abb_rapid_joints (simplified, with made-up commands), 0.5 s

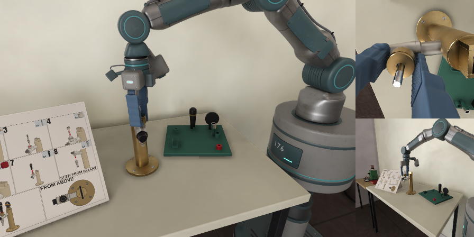R joints 5 45 63 0 71 -154, 719 -56 227, 1 0 -100, -51 -86 -1, 37. Torso joints 219. Base. Camera 823 519 497, -32 -84 -43, -93 36 -2
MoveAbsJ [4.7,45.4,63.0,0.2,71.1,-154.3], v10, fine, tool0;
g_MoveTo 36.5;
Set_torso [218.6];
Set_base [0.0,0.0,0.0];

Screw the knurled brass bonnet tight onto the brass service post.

MoveAbsJ [3.6,43.4,66.7,0.6,69.2,-90.3], v40, fine, tool0;
g_MoveTo 26.7;
Set_base [0.0,-0.1,0.0];
